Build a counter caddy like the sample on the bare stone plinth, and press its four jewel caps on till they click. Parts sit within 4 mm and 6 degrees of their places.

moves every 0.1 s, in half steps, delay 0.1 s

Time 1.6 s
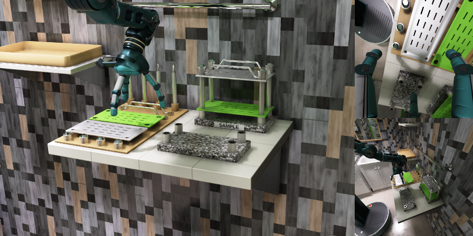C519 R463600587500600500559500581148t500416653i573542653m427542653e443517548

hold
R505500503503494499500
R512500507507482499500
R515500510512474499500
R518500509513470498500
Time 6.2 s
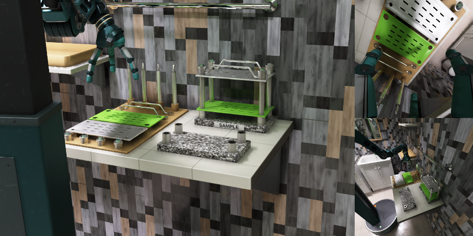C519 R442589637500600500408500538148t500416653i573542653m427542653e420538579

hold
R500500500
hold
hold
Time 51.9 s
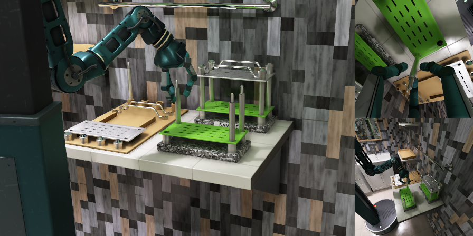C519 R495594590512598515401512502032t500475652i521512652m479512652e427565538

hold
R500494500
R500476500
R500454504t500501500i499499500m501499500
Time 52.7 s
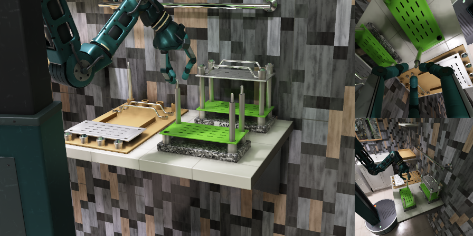C519 R494580593512598516401512502026t500478652i518510651m482511651e432563545

R478496601
R468502599503498499500
R455504594504496500500
R447508587
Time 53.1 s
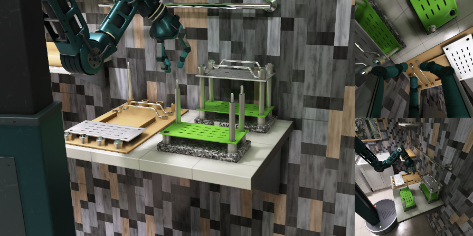C519 R489578618512598517401512499032t500476652i521512652m479512652e434557560

R440510584503498499500
R436512582503498499500
R435512581504496500500
R435510581
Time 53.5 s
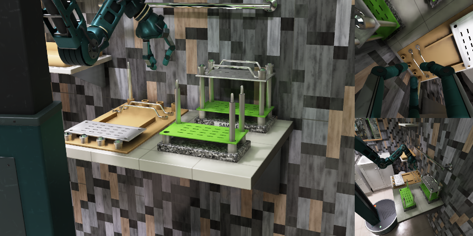C519 R477580634512598518401512498032t500476652i521512652m479512652e431554568

R437510580503498499500
R436512582503496499500
R435512581504496500500
R438510578
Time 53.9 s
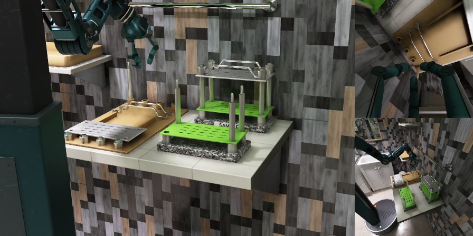C519 R463583652512597521401513496032t500476652i521512652m479512652e426548578

R444508572502498501500
R452508561502498501500
R468506540503498499500
R483502520
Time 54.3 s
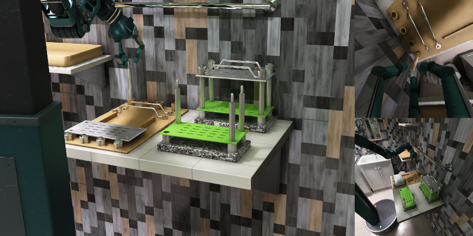C519 R451585669511597522401513494032t500476652i521512652m479512652e421539589

R494500508
R499500502
hold
hold
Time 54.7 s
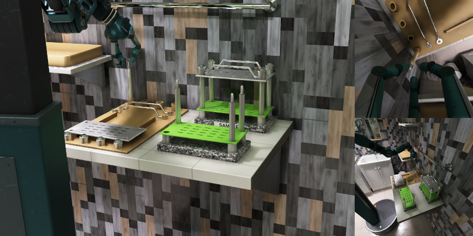C519 R449585671512597523401513494032t500476652i521512652m479512652e420537591

R500500500
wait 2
R504514509
R509530518t500502500i498499500m502499500
R509542521t500504499i495497498m505497498
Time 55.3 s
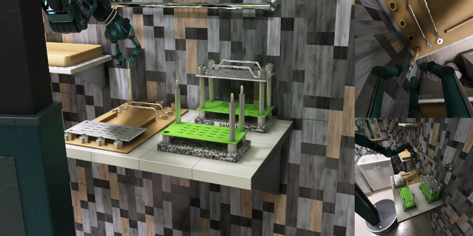C519 R449587672511597523401513494032t500476652i521512652m479512652e420536592

R508546515t500516493i479488489m521488489
R504540509502500501500t500502500i498499500m502499500
R501530503t500510496i488493494m512493494
R499520497t500515493i486492492m516491490
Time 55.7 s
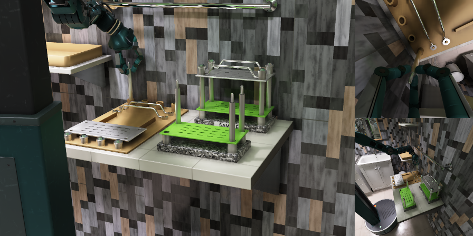C519 R451596676511597524401513494012t500483650i511506648m488507648e421531596

Rt500513493i486492491m515491490
Rt500510495i490494495m511493494
Rt500513494i488493493m514492492
Rt500525485i474485480m527484479
Rt500534475i464479464m537478462
